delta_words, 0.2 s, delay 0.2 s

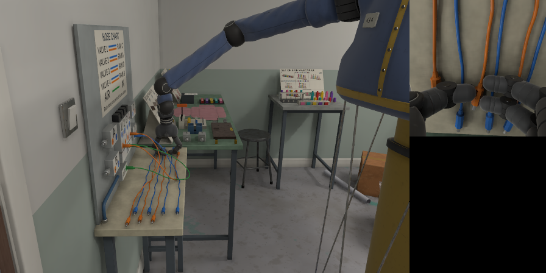R -184 602 1505, -1 99 17, -100 0 -3, 6, tips 0 -14 158, 15 16 159, -15 14 160. Base. Camera 606, 0 32 95, 100 -1 0

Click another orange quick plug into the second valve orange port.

R right 1 up 22 tipaway 0 close 6t500502499i500496500m500496498
